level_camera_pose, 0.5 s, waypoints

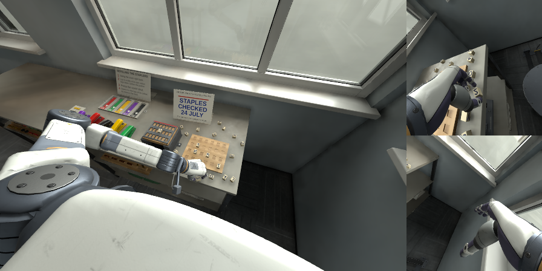R 548 370 23, 0 100 0, 38 0 93, 96, tips 15 -12 123, 21 106 124, 4 106 125, -13 107 122, -28 104 102. L -24 652 231, 0 100 0, -98 0 -19, 17, tips 15 -25 124, 15 -69 126, 6 -43 74, -10 -40 66, -21 -39 60. Base. Head 22 53. Camera 674, 0 80 60, 100 0 0
R637592256500600500538500593096t500500500i500500500m500500500r500500500l500500500 L494663308500600500402500481017t500500500i500500500m500500500r500500500l500500500 B500500500 E500500

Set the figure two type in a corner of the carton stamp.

L494663308500600500402500481008t500494500i500509500l500500499
